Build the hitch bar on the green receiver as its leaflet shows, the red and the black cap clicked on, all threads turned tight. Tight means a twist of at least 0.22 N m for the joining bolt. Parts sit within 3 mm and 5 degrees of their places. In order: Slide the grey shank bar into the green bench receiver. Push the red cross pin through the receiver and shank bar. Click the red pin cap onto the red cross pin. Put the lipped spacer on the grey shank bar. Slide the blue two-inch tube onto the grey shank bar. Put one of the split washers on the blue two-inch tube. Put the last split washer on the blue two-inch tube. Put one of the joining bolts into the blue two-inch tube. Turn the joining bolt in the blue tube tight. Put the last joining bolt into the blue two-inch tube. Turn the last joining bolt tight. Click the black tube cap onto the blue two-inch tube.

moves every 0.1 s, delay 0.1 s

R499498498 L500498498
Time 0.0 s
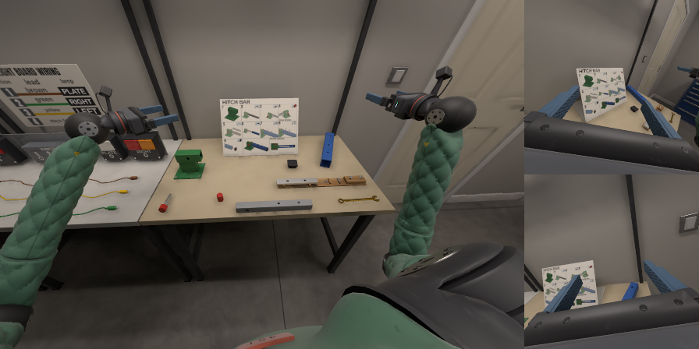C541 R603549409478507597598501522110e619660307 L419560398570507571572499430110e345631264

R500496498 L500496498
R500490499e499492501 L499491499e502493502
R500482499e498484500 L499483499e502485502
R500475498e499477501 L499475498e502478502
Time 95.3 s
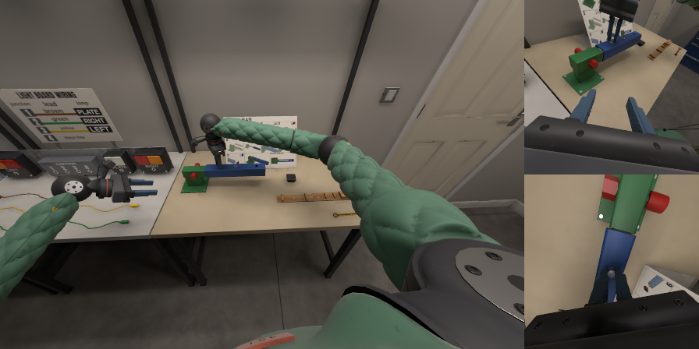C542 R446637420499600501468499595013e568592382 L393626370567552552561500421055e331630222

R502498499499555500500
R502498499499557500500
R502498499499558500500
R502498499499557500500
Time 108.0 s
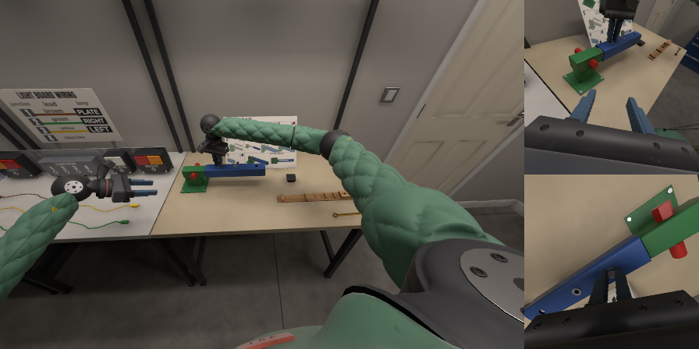C542 R446638420499600501413499549013e568587383 L393626370567552552561500421055e331630222

R502498499499555500500
R502498499499555500500
R502498499499556500500
R502498499499556501500e491517496
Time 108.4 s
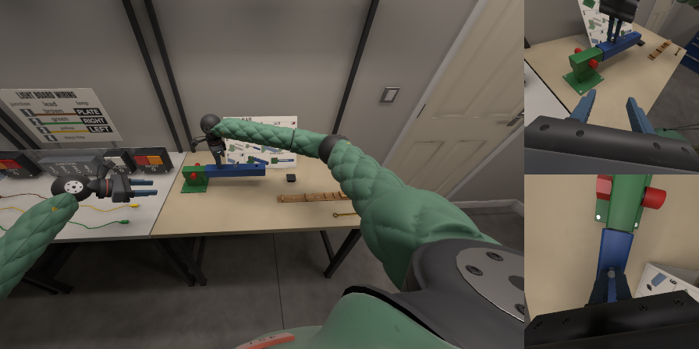C542 R446638420499600501475499597013e567591382 L393626370567552552561500421055e331630222

R502498499500555501500
R502498499500555500500
R502498499499556500500
R502498499499557501500
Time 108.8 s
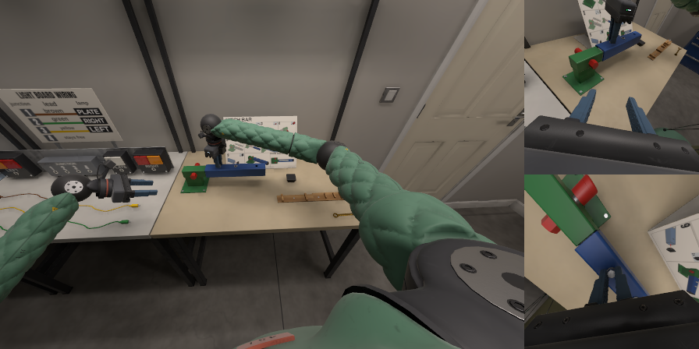C542 R446638420499600501554500584013e566597381 L393626370567552552561500421055e331630222

R502498499499559501500
R502498499499558500500
R502498499499558500500
R502498499499558501500e487520493
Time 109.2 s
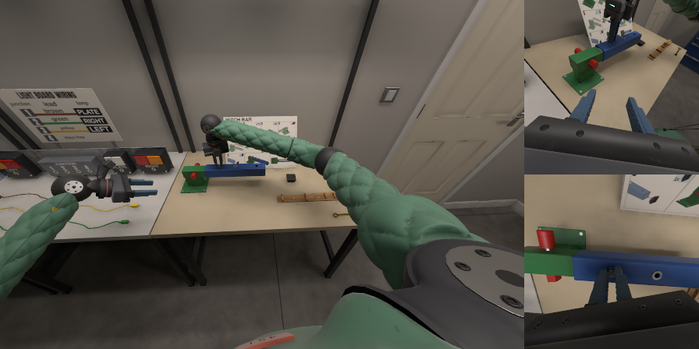C542 R446638420499600501599501515013e565603379 L393626370567552552561500421055e331630222

R502498499499558501500
R502498499499558501500
R502498499499557501500
R502498499499558501500
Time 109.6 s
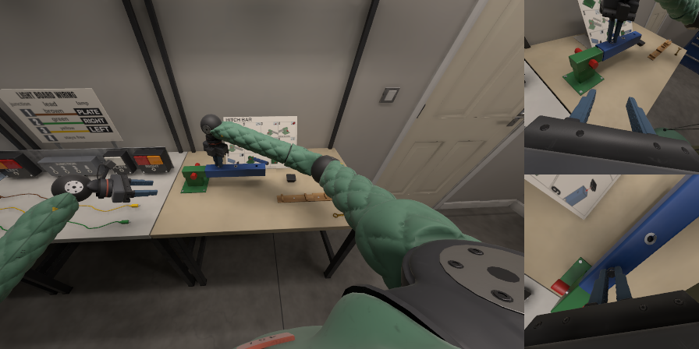C542 R446638420499600501576502435013e562611375 L393626370567552552561500421055e331630222

R501498499499558500500
R501498499499550500510
R502498499499530501500
hold
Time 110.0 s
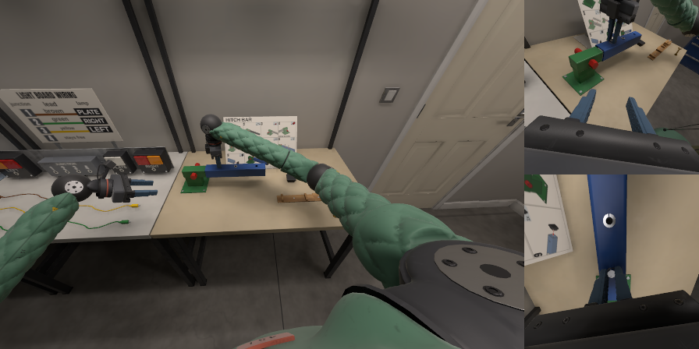C542 R446638420499600501510501400014e559618373 L393626371567552552561500421055e331630222

R501498499500501500500
hold
hold
hold
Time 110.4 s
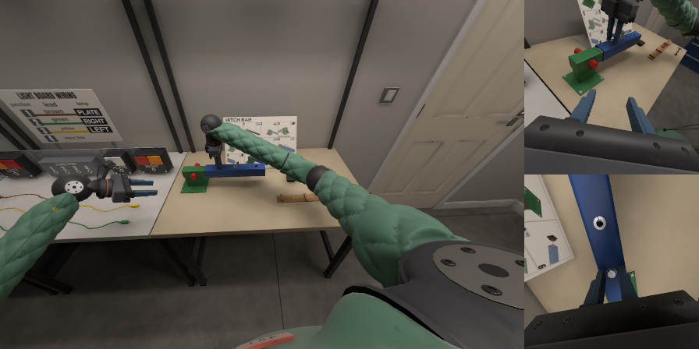C542 R445638420499600501506501400023e558618373 L393626371567552552561500421055e331630222

hold
hold
R502499499500476500500
R501499499500453500500e502486507
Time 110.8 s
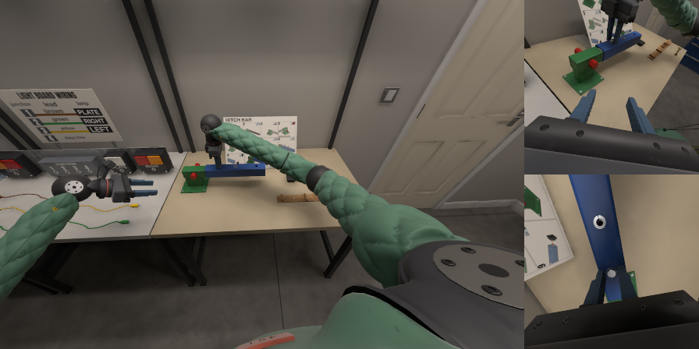C542 R446638420499600501521501402023e559616374 L393626371567552552561500421055e331630222

R502498500501444500500
R501498500501442500500
R502498500501443500500
R501498499501443500500
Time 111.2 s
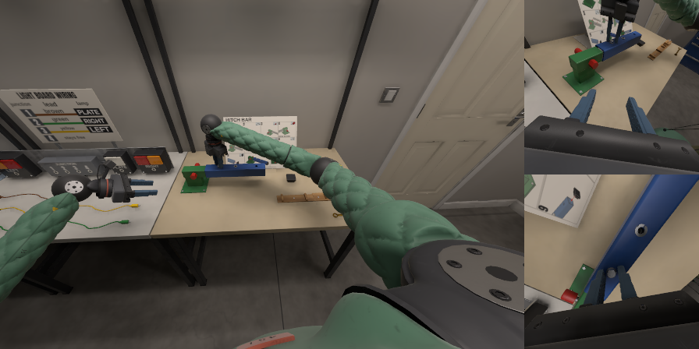C542 R445638420499600501586501449023e563608377 L393626371567552552561500421055e331630222

R502498499501442500500
R501498499500443500500
R501498499500443500500e497489505
R501498499501444500500
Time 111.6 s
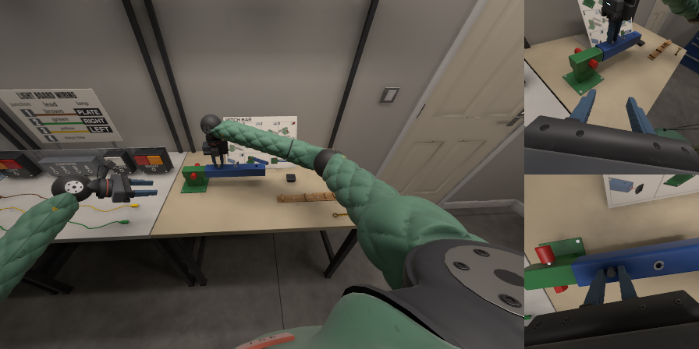C542 R445638420499600500595501532023e565601380 L393626371567552552561500421055e331630222

R501499500501442500500
R501498500501442500500
R502498499501443500500
R501498499501445500500
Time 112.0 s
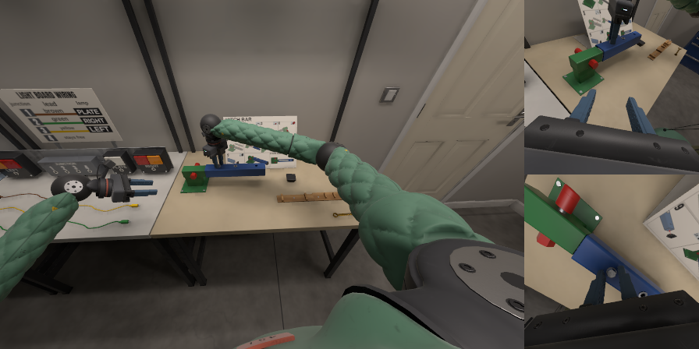C542 R446637420499600501538500593023e567595382 L393626371567552552561500421055e331630222

R501499499500445500500
R501498499500445500500
R502498500501445500500
R502498500501445500500
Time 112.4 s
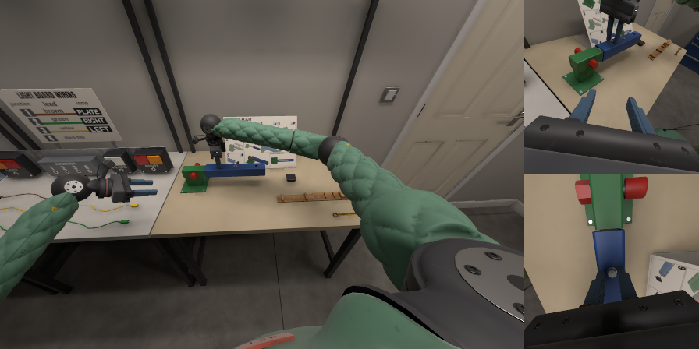C542 R446638420499600501459499591023e568589383 L393626371567552552561500421055e331630222

R501498499501445499500
R501499499501445499500
R501498500500446500500
R502498500500446500500
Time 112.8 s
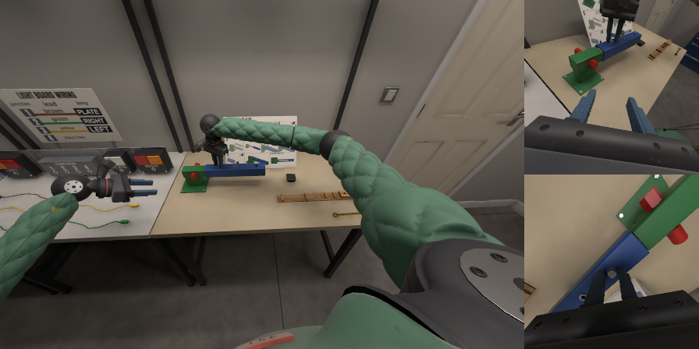C542 R445638420499600501405499531023e568585384 L393626371567552552561500421055e331630222

R502498499501446500500
R501498499501448500500
R501499499500453500500
R501499499500465500477
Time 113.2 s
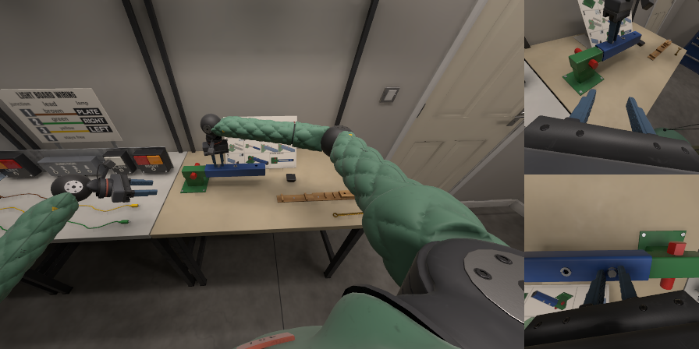C542 R445637420499600501409499459023e569581385 L393626371567552552561500421055e331630222

R501499499500482500500
hold
hold
R501498500500500500500
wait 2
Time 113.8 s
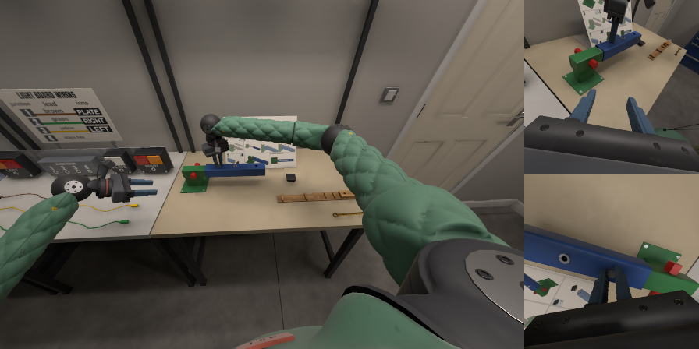C542 R445638420499600500417499444013e568581385 L393626371567552552561500421055e331630222

R501498500500523500500
R501498500500545500500e492512498
R501498500500554500500
R502498500500556501500
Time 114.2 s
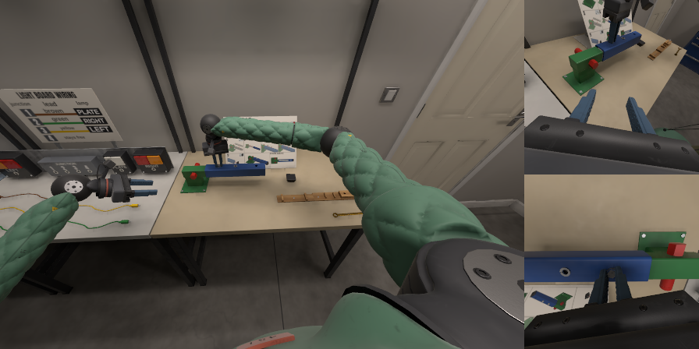C542 R445638420499600501400499493013e568584384 L393626371567552552561500421055e331630222

R502498500500556501500
R502498500499556501500
R502498500499555501500
R502498500500555501500
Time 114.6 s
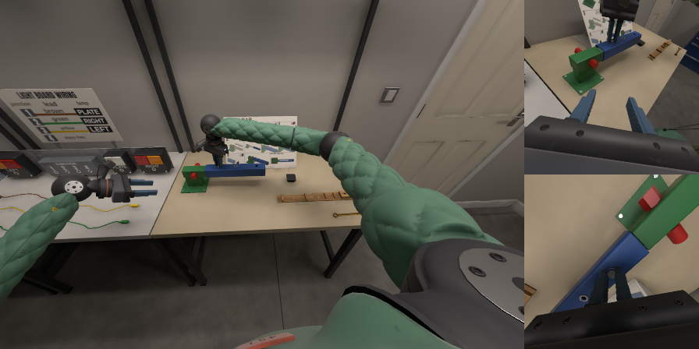C542 R446638420499600500427499568013e568588383 L393626371567552552561500421055e331630222

R502498499500555500500
R502498499499554500500
R502498499499555501500
R502498499499556501500
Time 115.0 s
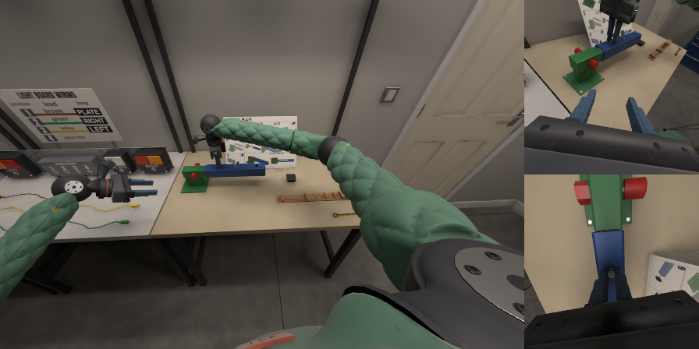C542 R445638420499600501498499600013e568592382 L393626370567552552561500421055e331630222

R502498499499558500500
R502498499499556500500e489517496
R502498499499557500500
R502498499499558500500
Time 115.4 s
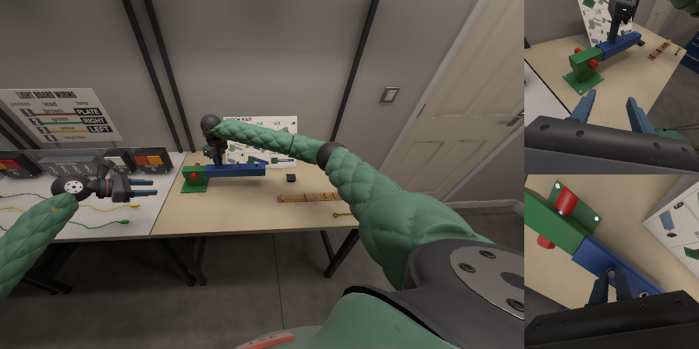C542 R446638420499600501574500567013e566598381 L393626370567552552561500421055e331630222

R502498499499558500500
R502498498499557501500
R502498498499558501500
R502498498499558501500e487520493
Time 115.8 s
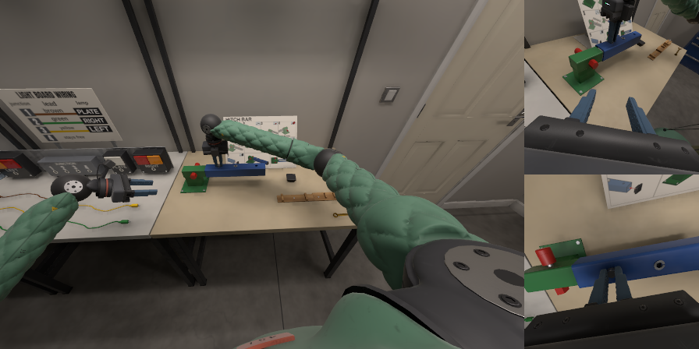C542 R446638420499600501599501488013e565604378 L393626370567552552561500421055e331630222

R502498498499558500500
R501498498499558501500
R501498499499557501500
R501498499499553501500e489511495
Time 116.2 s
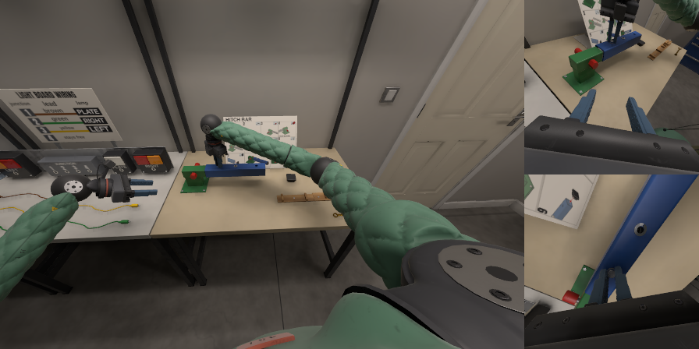C542 R446638420499600501557502418013e562612375 L393626370567552552561500421055e331630222

R501498499499545501500e493501500
R501498499499535500500
R501498499499526500500
R501498499500518500500
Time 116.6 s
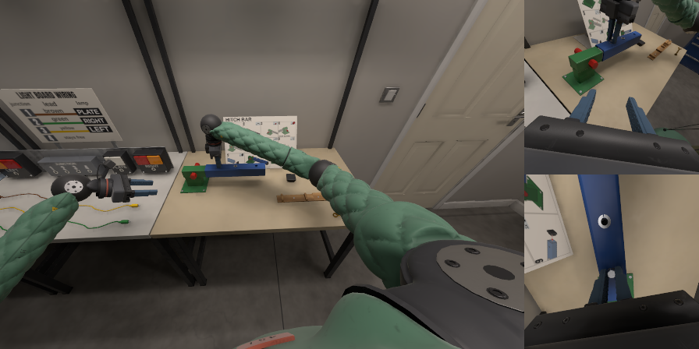C542 R446638420499600500507501400013e560613375 L393626371567552552561500421055e331630222

R501498499500510501500
hold
hold
R502498499500500500500
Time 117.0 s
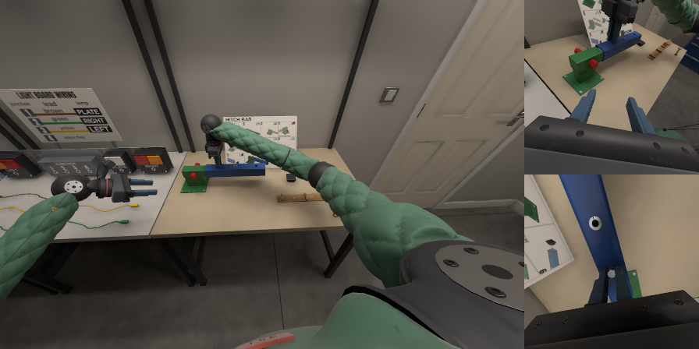C542 R445638420499600500499500400013e560614374 L393626371567552552561500421055e331630222

R501498499500499500515
hold
hold
hold
R502496500
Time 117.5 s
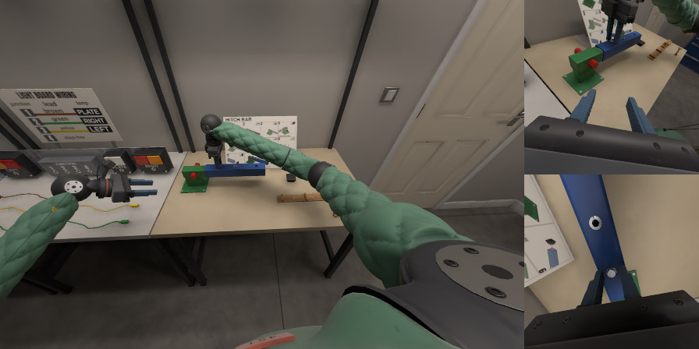C542 R445638420499600500500500400028e560614375 L393626371567552552561500421055e331630222

R504485500
R509472499
R526466496503497501500
R544469495507491501500
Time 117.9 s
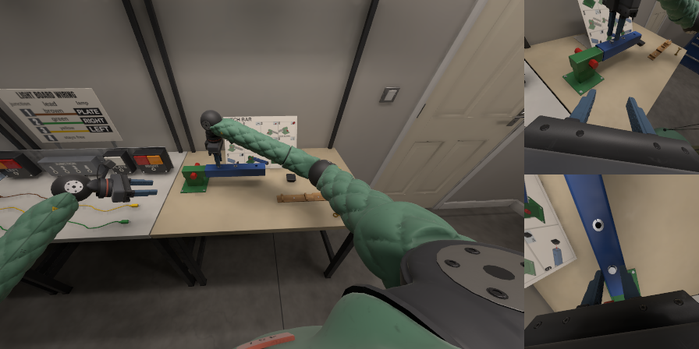C542 R448630420499600501500501400028e565611376 L393626371567552552561500421055e331630222

R557477495512482500500
R560486496515474499500
R557492496517470497500
R554496497518469495500
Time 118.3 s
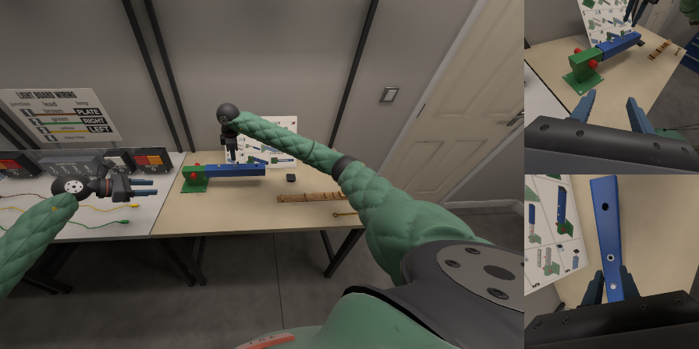C542 R471622418496598519529520406028e593605373 L393626371567553552561500421055e331630222

R553498496517469493500
R554499496515469490500
R556500495513468488500
R558502494510467487500e559473473
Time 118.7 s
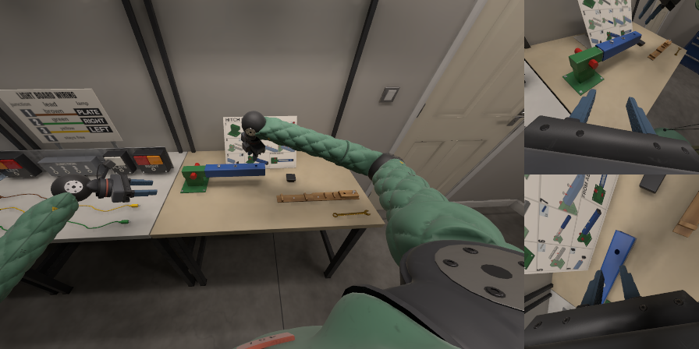C542 R493622417493591540570533437028e621596363 L392626371567552552561500421055e330630223

R559504493506467485500e557470471
R559505492503468484500
R558506492502468484500
R557507492503468484500
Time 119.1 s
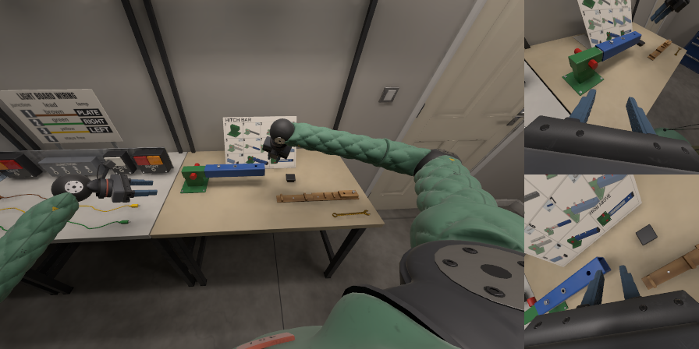C542 R518624414492589544597518481028e645583349 L392626371567553552561500421055e330631223

R557508492503468484500
R557508491502468483500
R559509491502467483500
R557509491502467484500
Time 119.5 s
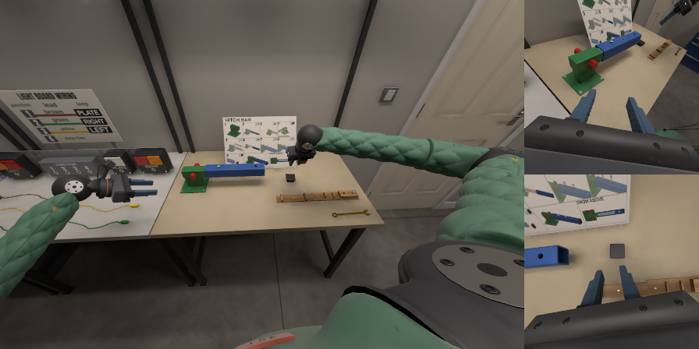C541 R543628411493589544595493529028e663569330 L392626371567553552561500421055e330631223

R556510491500467484500
R555511491497468484500
R555513490492468485500
R552513489489468486500
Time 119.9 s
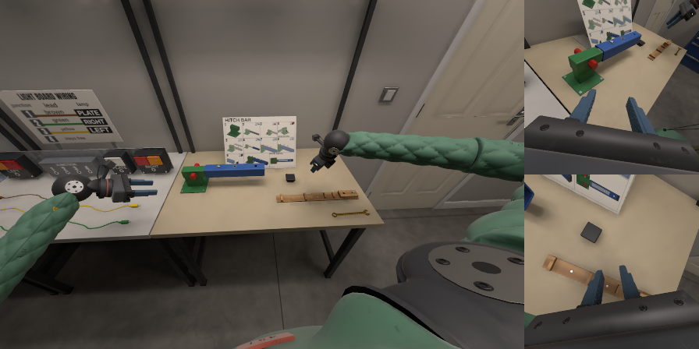C541 R568634408494592539567475570028e674557314 L392626372567553552561500421055e330631224

R551514489487468488500
R552516488485468489500
R553518487484469491500
R555521487484472493500
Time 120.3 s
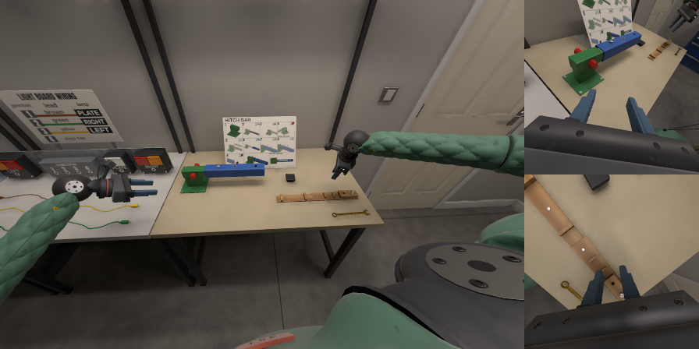C541 R590641403497599517523484596028e677551307 L392626372567553552561500421055e330631224

R552525489488479496500
R545528491492487498500
R530526494496494499500
R516522496499498499500
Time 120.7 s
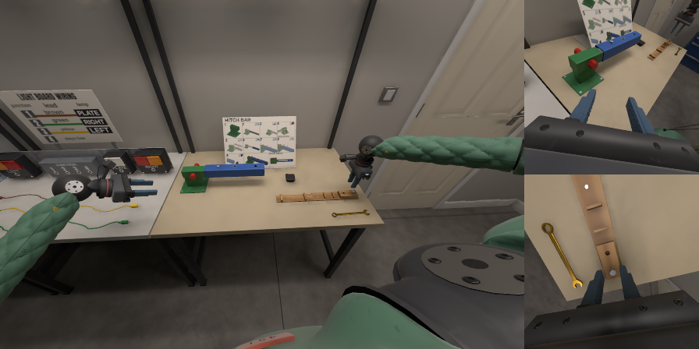C541 R611653399499600500496500600028e678548304 L391626372567553552561500421055e329631223

R506511498
hold
R500498499
hold
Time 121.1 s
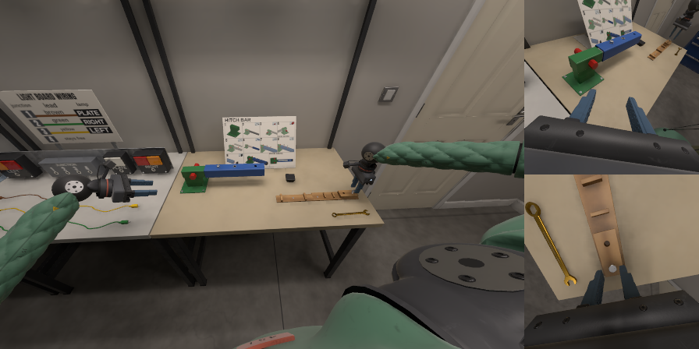C541 R613658399500600500495500600028e678548304 L391626371567553552561500421055e330631223

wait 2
R498499499
R498498498
hold
R499498499
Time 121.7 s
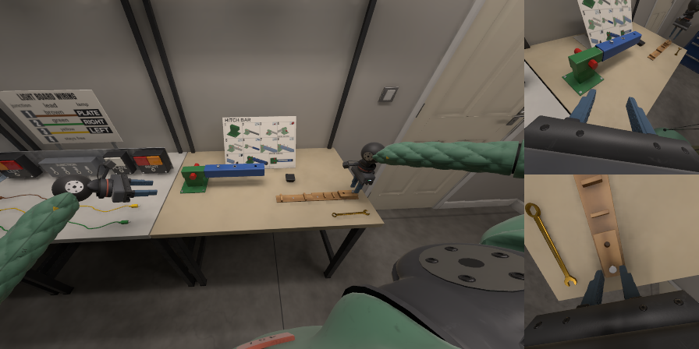C541 R613658399500600500495500600028e678548304 L391626372567553552561500421055e330631223

hold
hold
R500500500
R500503500
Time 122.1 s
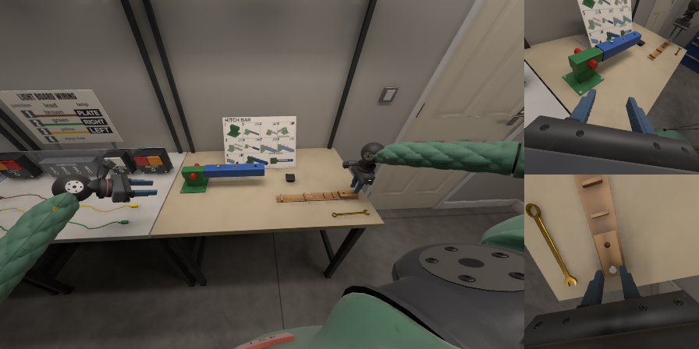C541 R613658399500600500495500600028e678549304 L391626372567553552561500421055e330631223

R500506500
R500508499
R499507499
R499504499
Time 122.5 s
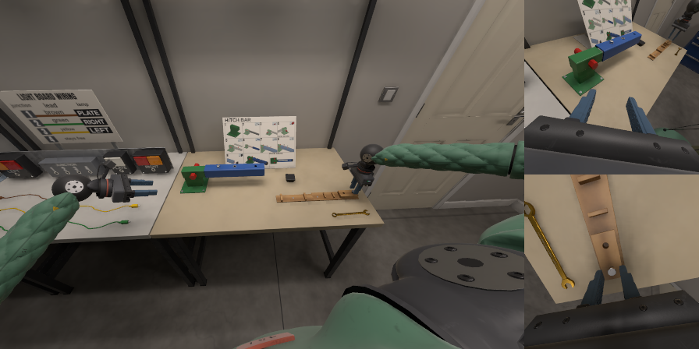C541 R613662399500600500495500600028e677550306 L391626372567553552561500421055e330631223

hold
hold
R500498499500500500472
hold
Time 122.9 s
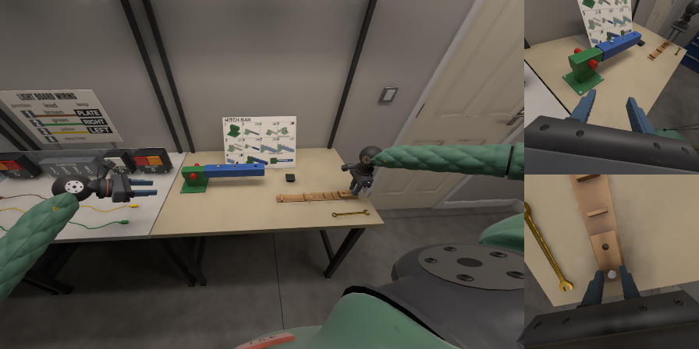C541 R613663399500600500495500600028e677550306 L391626371567553552561500421055e330631223

hold
hold
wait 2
R499488498
R499478498
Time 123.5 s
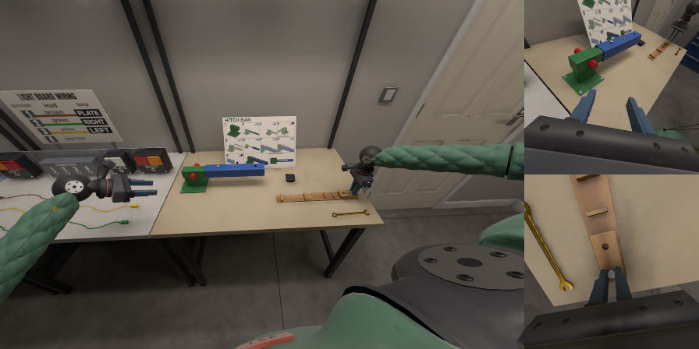C541 R613662399500600500495500600013e677550305 L391626372567553552561500421055e330631223

R495468499e502501497
R487462501502498500500
R470457506507492500500
R455460508512485500500
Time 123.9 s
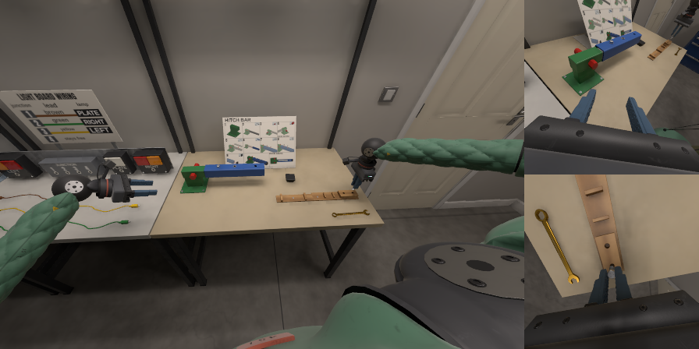C541 R609648400499600502492497600013e678548303 L391626371567553552561500421055e329631223

R446465511517478499500
R445471512520473497500
R443476512521470494500
R443479512520470492500
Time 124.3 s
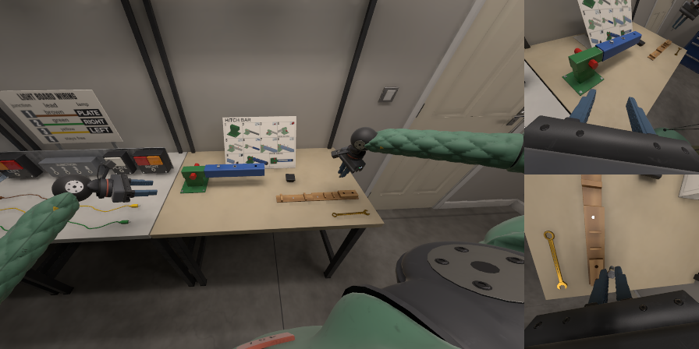C541 R587635405498596527459475588013e677551307 L392626372567553552561500421055e330631224

R438480511516469490500
R435481510511468488500
R433483510506468485500
R432485509503467484500e461537557
